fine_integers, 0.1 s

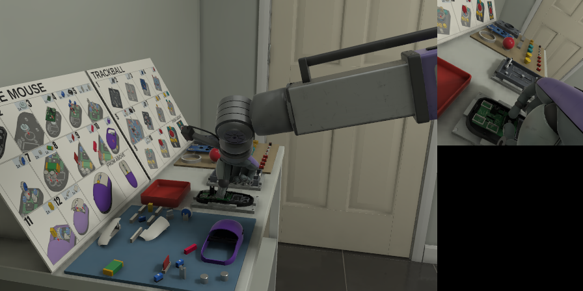R 723 29 20, 18 4 -98, 22 -98 0, 0, tips 18 35 104, 19 60 104, 7 33 70, -8 29 64, -17 31 57. Base. Camera 338 726 371, 48 -83 -29, -87 -50 1
72333,2941,2048,-30886,-3460,-2908,0,1776,3546,10411,1906,5968,10444,692,3259,6975,-752,2877,6431,-1708,3088,5691,0,0,0

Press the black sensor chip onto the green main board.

72314,2969,1857,-30884,-3460,-2908,0,1791,3957,10095,1989,5431,10166,691,3272,6965,-770,2900,6324,-1643,3010,5813,-18,14,0
